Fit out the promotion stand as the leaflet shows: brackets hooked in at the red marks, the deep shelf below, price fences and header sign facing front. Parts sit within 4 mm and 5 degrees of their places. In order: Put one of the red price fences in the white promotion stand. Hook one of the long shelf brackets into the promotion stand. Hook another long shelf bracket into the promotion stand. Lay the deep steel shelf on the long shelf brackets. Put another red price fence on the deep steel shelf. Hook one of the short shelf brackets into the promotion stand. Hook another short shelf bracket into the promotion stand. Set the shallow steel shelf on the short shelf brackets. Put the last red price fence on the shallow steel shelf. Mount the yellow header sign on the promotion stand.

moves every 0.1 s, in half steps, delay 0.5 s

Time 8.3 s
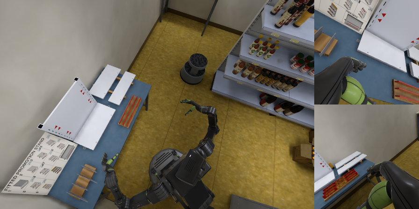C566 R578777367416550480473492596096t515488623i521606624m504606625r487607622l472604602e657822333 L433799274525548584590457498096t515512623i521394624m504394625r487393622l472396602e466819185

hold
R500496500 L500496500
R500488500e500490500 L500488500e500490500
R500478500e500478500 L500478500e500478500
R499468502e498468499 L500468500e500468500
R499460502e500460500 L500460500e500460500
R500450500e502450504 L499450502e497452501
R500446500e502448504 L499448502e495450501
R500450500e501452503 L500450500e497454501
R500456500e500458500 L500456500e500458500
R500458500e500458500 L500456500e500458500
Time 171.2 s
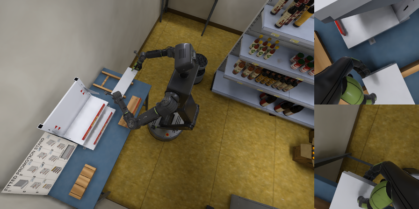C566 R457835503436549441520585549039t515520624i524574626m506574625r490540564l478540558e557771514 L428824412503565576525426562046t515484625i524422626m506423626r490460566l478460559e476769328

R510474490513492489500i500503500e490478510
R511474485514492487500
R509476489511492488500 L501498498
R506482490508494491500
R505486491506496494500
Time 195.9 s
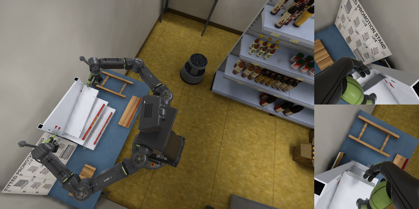C566 R395739395452567444524572565050t515514624i524579626m506579625r490540566l479539560e482713424 L348751295494560580550432554047t515484624i524423626m506422626r490460566l479461559e422724223

R561528514512480500500 L480562486507504539500
R561526514512478500500 L486562488509504540500e515532486
R561526514512480500500e550508522 L496560491510502538500e516536488
R561524514513480498500 L508558493508498537500e521552491
R555518513510482499500 L530546501505494531500e533572491
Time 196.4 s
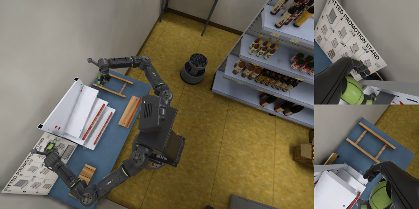C566 R411745399461573444511564576050t515514624i524579626m506579625r490540566l479539560e495717433 L339767291483549585574450544046t515484624i524423626m506422626r490460566l479461559e428735215

R547518511508486498500 L544534504504492525500e544584491
R543516509508486498500 L548524505503488523500
R550516510510484499500 L562510508500480521500
R557520512512482500500 L576492509496470519500
R564520514513480498500 L580472509495464516500e561586519
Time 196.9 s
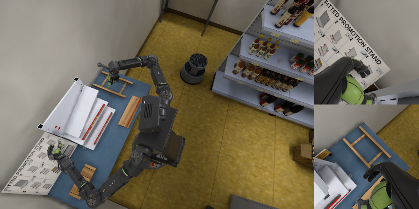C566 R427752403471579446496555583050t515514624i524579626m506579625r490540566l479539560e509720439 L339782290469535589588474541046t515484624i524423626m506422626r490460566l479461559e435747211

R565520515513480498500 L573464510495462513500e550582533
R564520514513480498500 L567462509494460510500
R562520513513480498500 L561456510495462509500
R559520513513482498500 L559454509496462507500
R556518511513482498500 L559454509495460504500
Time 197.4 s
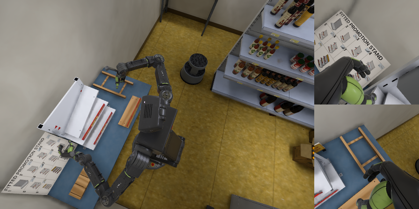C566 R441758406480585450484547587050t515514624i524579626m506579625r490540566l479539560e521722442 L355783292447529580581490558046t515484624i524423626m506422626r490460566l479461559e450769210

R551514508510484499500 L556454511496462502500e487538574
R543510506508488498500 L547458511498466503500
R530508504505492499500 L534468508499474502500
R520504502505494499500 L525478505499482502500
R512502500503496499500 L514486504
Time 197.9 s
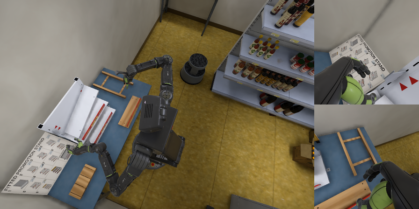C566 R457764410489590458469537588050t515514624i524579626m506579625r490540566l479539560e538723442 L370771292420527554556498583046t515484624i524423626m506422626r490460566l479461559e455784224

hold
hold
hold
hold
hold
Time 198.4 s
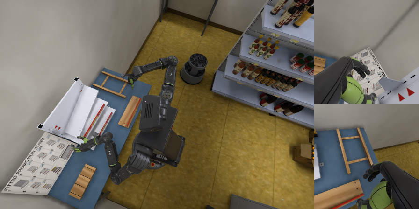C566 R465766412493592463462532587050t515514624i524579626m506579625r490540566l479539560e546723441 L378763293410525536537500593046t515484624i524423626m506422626r490460566l479461559e453789237

R504496498
R506494497 L500500496
R506494497
hold
L499498497
hold
L501498498500498500500
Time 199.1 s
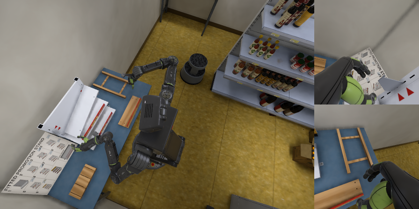C566 R465766412493592462462533587050t515514624i524579626m506579625r490540566l479539560e546723441 L378764293410525536538500593046t515484624i524423626m506422626r490460566l479461559e453789237

L500490500
L498478503502500501500
L492474507
L483484509502500501500
L479492509e483494513
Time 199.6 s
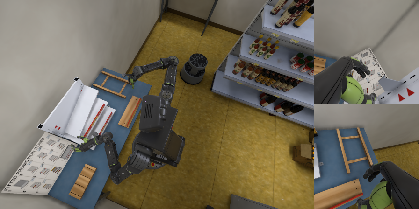C566 R465766412493592462462533587050t515514624i524579626m506579625r490540566l479539560e547723441 L378764293410525536538500593046t515484624i524423626m506422626r490460566l479461559e453789237

L480500507e486494508
R502496497 L481504505e489496507
L483504506e493498508
L486502504
hold
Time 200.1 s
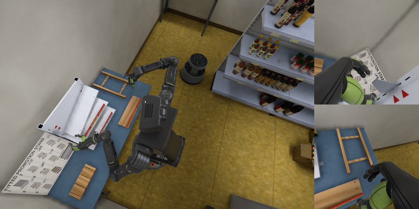C566 R465766412493592462462533587050t515514624i524579626m506579625r490540566l479539560e547723441 L375760296410524536537500593046t515484624i524423626m506422626r490460566l479461559e449788241

hold
hold
Lt500496500i500506500m500506500
hold
Li500506500m500506500
